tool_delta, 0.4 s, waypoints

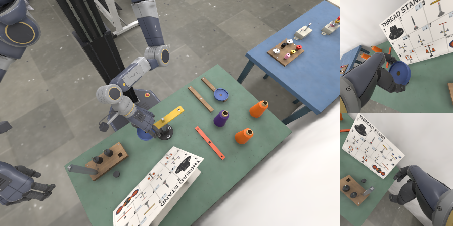R -398 547 11, 0 100 0, 78 0 -62, 48, tips 15 15 124, 24 78 125, 7 78 125, -10 40 66, -22 39 60. L -115 695 221, 0 100 0, -91 0 42, 75, tips 15 -4 125, 23 -94 126, 6 -94 125, -10 -43 56, -22 -42 51. Base. Camera 900, -1 92 40, 100 1 0

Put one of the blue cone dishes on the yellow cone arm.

Rt500501500i500500500m500499500r500500500l500500500 L503502505500501500485t502460494i499520500m500522497r500500500l501501501 B500500500
